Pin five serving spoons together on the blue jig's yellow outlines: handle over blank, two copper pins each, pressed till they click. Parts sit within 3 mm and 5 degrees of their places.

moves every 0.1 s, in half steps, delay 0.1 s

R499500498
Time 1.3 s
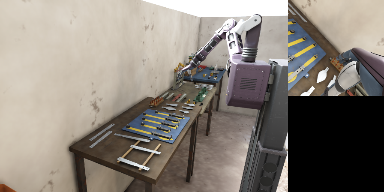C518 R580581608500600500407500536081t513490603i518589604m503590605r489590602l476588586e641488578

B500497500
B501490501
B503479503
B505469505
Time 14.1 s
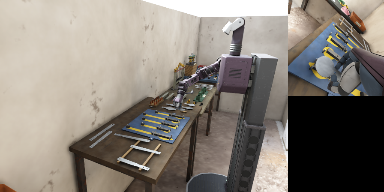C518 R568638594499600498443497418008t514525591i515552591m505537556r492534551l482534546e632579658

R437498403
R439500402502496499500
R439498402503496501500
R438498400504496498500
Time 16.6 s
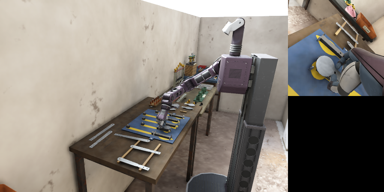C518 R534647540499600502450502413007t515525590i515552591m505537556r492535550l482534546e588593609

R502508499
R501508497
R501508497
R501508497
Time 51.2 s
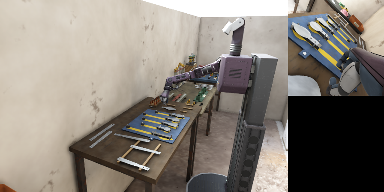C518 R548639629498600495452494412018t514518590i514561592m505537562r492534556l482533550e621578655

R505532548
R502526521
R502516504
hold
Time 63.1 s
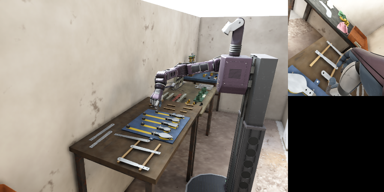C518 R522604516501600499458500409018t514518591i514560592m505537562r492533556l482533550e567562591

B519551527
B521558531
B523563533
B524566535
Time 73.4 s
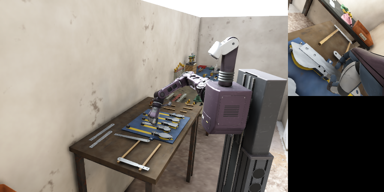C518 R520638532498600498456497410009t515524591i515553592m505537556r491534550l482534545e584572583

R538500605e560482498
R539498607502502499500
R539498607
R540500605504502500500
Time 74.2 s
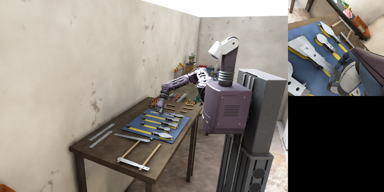C518 R535638575498600501454499411009t515524591i515553592m505537556r491534550l482534545e602566582

R538500605
R534508596504502500500
R530520581
R520532557
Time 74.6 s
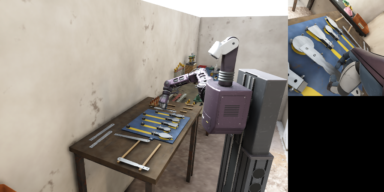C518 R543638596498600502453500412009t515524591i515553592m505537556r491534550l482534545e601568582

R511536530
R502528510
hold
R499502498
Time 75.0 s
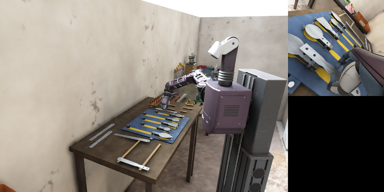C518 R546645604498600502453501412009t515524591i515553592m505537556r491534550l482534545e596570583

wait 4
R498498496
hold
R498498496
hold
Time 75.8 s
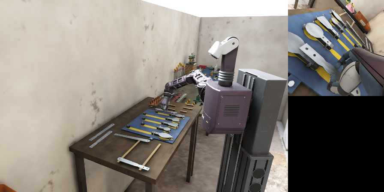C518 R545645604498600503453502412009t515524591i515553592m505537556r491534550l482534545e596570583

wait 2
R499502498
R497506499501500497500
R497508499t500502499i501495497r500501499
R497508497
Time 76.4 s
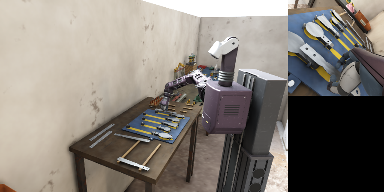C518 R545646604499600503453502412009t515524591i515553592m505537556r491534550l482534545e595571583

R498506496
R499506498
R501506497
R499506498
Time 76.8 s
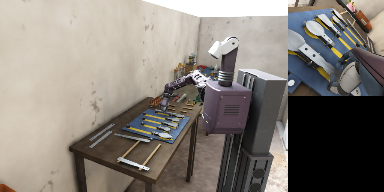C518 R545648604499600503453502412009t515523591i516552591m505537556r491535549l482534545e594571583

hold
Ri500496499
hold
hold
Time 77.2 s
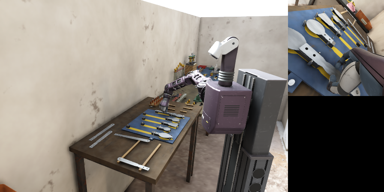C518 R545648604499600503453502412009t515523591i515552591m505537556r491535549l482534545e593571583

Rt500501499i500498499
R499500498t501500500i501500500
Rt500498500i500502500
Rt500495500i500504500
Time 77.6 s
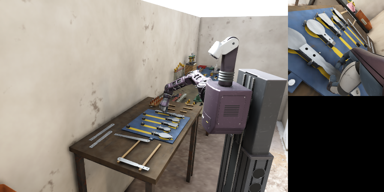C518 R545649604499600503453502412009t515523591i515553592m505537556r491535549l482534545e593571583

Rt499491500i499509499m500500502r500500501l500500501
Rt499495500i499508500m500500504r500500502
Rt499498499i499505500m500500505r500501503l500500501
Rm500500504r500500503l500500501
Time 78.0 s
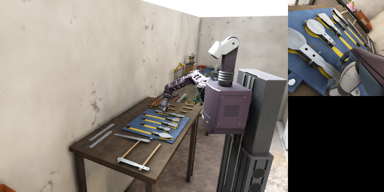C518 R545649604499600503453502412021t514516591i514561591m505537559r491535551l482534546e593571583

R498490496l500500501
R498474494l500500501
R486458488m500500501r500500501l500500501
R467446479500502500500l500500501
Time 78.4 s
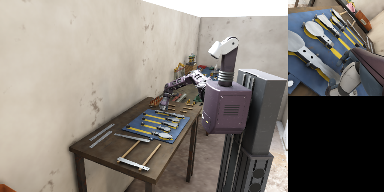C518 R545646604499600503453502412021t514516590i514562591m505537562r492535553l481534547e594571583

R451452471500510500500l500500501
R447470468500524500500r500499501
R438488461500536500500
R419496452500542500500
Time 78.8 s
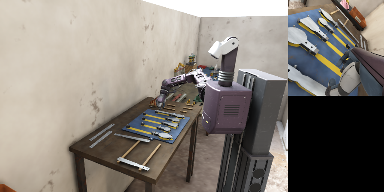C518 R536638599500600503444503417021t514516590i514562591m505537562r492535555l481534548e597569583

R401500442498542501500r500499501l501498502
R395500438499542503500
R395500436499542503500l501499501
R395498436499542503500
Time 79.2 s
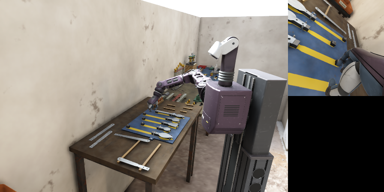C518 R517638588500600503423502436021t514516590i514562591m505537562r492533556l482533550e593569583

R395498438498542501500
R395500436500542500500
R395500436500542500500
R395498436501542502500
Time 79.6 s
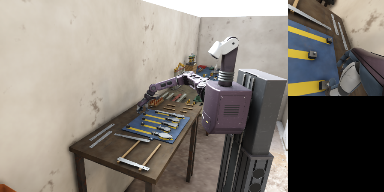C518 R497638576501600502408502460021t514516590i514562591m505537562r492533556l482533550e582573583

R396498440499542503500
R395498438499544503500e409520476
R396500440500544500500e403514467
R396498440501542502500
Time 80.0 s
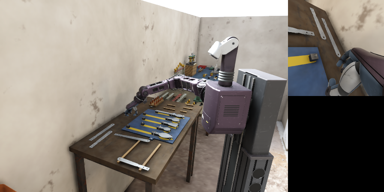C518 R476638563500600501401501487021t514516590i514562591m505537562r492533556l482533550e565578580

R398500439501542502500
R398500439500542500500
R398500439500544500500
R401500442500544500500
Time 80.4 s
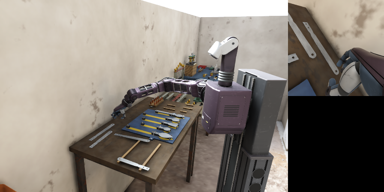C518 R456638552501600500401501515021t514516590i514562591m505537562r492533556l482533550e545581570

R416502451501544502500
R439502463501542502500
R451514471501534502500
R449530472
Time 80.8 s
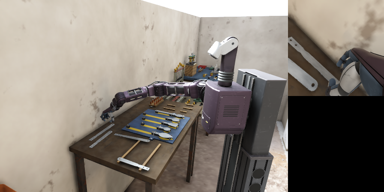C518 R441639542500600500409500542021t514516590i514562591m505537562r492533556l482533550e528584553

R453544472502506499500
R472544479
R492534492
R500516500
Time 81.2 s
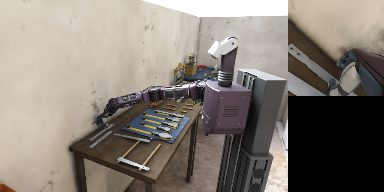C518 R433647538501600500411500546021t514516590i514562591m505537562r492533556l482533550e520588539

hold
hold
hold
hold
R504498498
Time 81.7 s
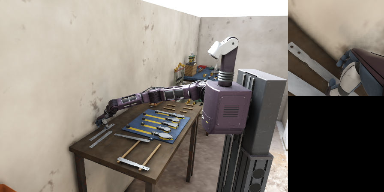C518 R433648538500600500411500546021t514516590i514562591m505537562r492533556l482533550e519590537

R504498500
R504498500
R504498500
hold
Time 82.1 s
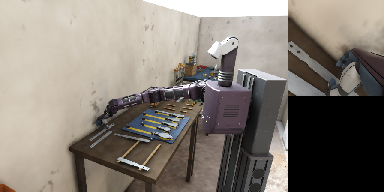C518 R433648538500600500411500546021t514516590i514562591m505537562r492533556l482533550e520590538

hold
hold
R503510501t500501500
R505522502
R505530502
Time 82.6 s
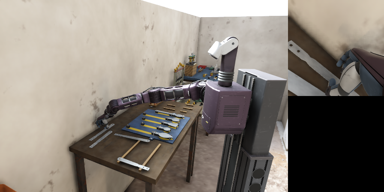C518 R433649539500600500411500546021t514516590i514562591m505537562r492533556l482533550e520590538

R503528501
R502522499
R504516498
hold
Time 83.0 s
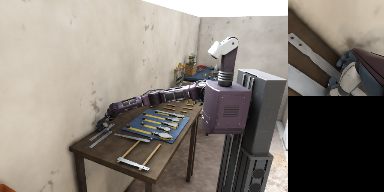C518 R433655539500600500411500546020t514517590i514562591m505537562r492533556l482533550e520593536

R502502499
hold
hold
hold
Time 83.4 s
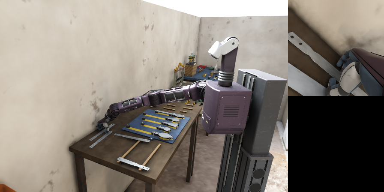C518 R433655539500600500411500546020t514517590i514561591m505537562r492533556l482533550e520593535

Rt500505500i500496501
hold
Ri500496501
Rt500502500i500496501
Rt500502500i500496500
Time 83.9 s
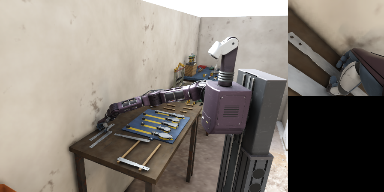C518 R433655539500600500411500546014t514521590i514558591m505537562r492533556l482533550e520593535

Rt500498500i501495500
Rt500497500i501496501
Ri501496501
Rt500501500i499500500
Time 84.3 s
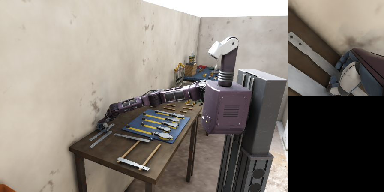C518 R433655539500600500411500546012t514520590i515553591m505537562r492533556l482533550e520593535

Rt501505499i500498499m500500498r500500498l500500498
R504498498t501506499i500498499m500500497
R502492499i501496499r500500497l500500498
R502488499i501495498m500500497l501500498
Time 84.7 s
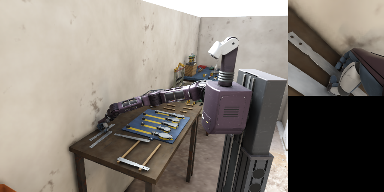C518 R434655539500600500411500546011t514522591i515553591m505537560r492533554l482533548e520593535

R501480497t500505498i501494498r500500498
R504476498e501482513
R503472497i501493497m500500497r500500498l500500498
R502472499
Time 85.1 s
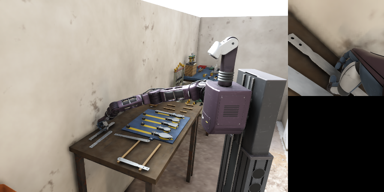C518 R434652539500600500411500546010t515522591i515553592m506537558r492533552l483533547e520592537

R501470497
R502478499i501494497m500500498r500500498l500501498
hold
R502494499
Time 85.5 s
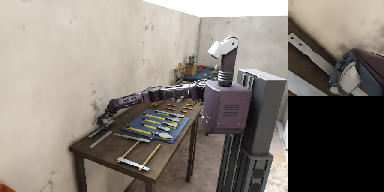C518 R433647539500600500411500546010t515522591i515553592m506537554r492533550l482533544e520589539

Rm500501499r500501499l500501499
hold
R504496498
R506488498
R508476499r500501499
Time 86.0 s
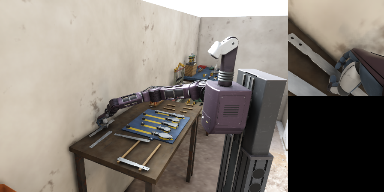C518 R433647539500600500411500546011t515522591i515553592m506538553r492534548l482535543e520588539

R521464498
R533460497500498500500
R542468497500492500500
R543476495499484498500r499501499
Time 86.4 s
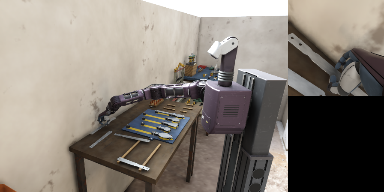C518 R437642539500600500411500546011t515522591i515553592m506538553r492535547l482535543e523586545

R539486494499474498500
R533490497499464498500
R532496497497460499500
R536494498497458499500e534492540
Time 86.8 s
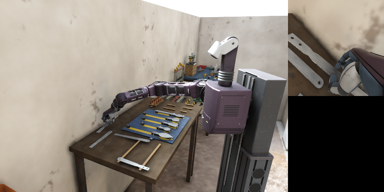C518 R444638539501600500405501531011t515522591i515553592m506538553r491536547l482535543e529584555

R544496496498460501500e540486544
R552496495500460500500e542486543
R557498495499460498500e545496540
R559498495499458498500e546496537
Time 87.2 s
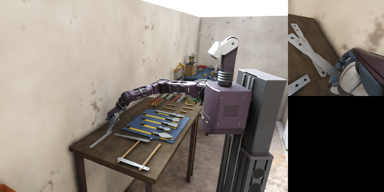C518 R452638538500600500400500504011t515522591i515553592m506538553r491536547l482535543e537582563

R560498494499458498500
R560498494499460498500
R559498497499460498500
R559498495497460499500
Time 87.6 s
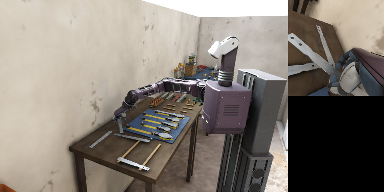C518 R463638538502600500403502476011t515522591i515553592m506538553r491536547l482535543e545581570

R559498495499458498500
R559498495499458498500
R559498495499458498500
R561498496499460498500
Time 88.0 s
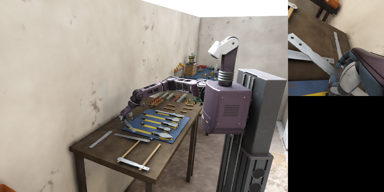C518 R475638537502600500413502450011t515522591i515553592m506538553r491536547l482535543e553580575

R561498496499460498500
R559500495499460498500
R552500495499458498500
R545500494499458498500
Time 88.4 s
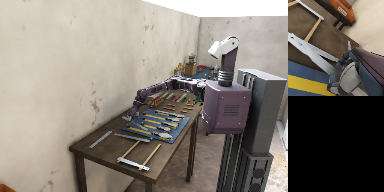C518 R486638537503600500430502429011t515522591i515553592m506538553r491536547l482535543e560579578

R533500497499462498500
R524504496499468498500
R527512497499480498500t499505497r500501500
R533522497500490500500
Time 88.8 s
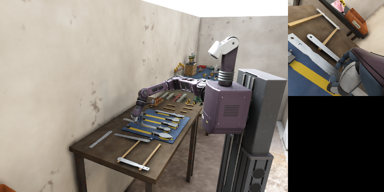C518 R493638536504600500450502413011t515522591i515553592m506538553r491536547l482535543e562580579

R530526498
R516526497
R506516498
hold
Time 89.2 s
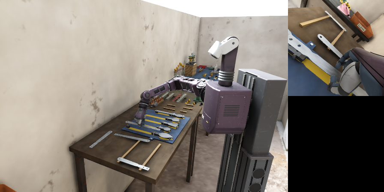C518 R498643536503600501454502411011t514523591i515553592m506538553r491536547l482535543e565580579

hold
hold
R501502497498504501500
R501506497496506502500
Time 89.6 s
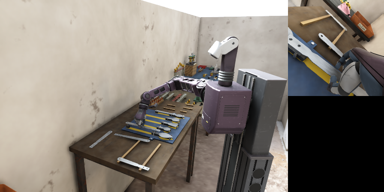C518 R498644536504600501454502411011t514523591i515553592m506538553r491536547l482535543e564580579

R501510497496506502500
R501510497
R501508497
R501506497
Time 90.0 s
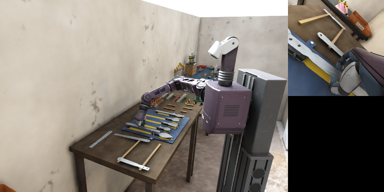C518 R498646536503600498451500413011t514523591i515553592m506538553r491536547l482535543e565581579

R502506499
R502506499
R501506497
R499506498
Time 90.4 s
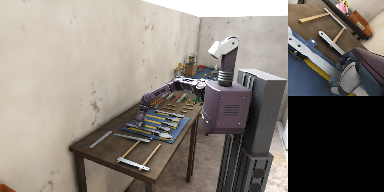C518 R499647536503600498451500413011t514523591i515553592m506538553r491536547l482535543e565581579

hold
hold
R501498497
hold
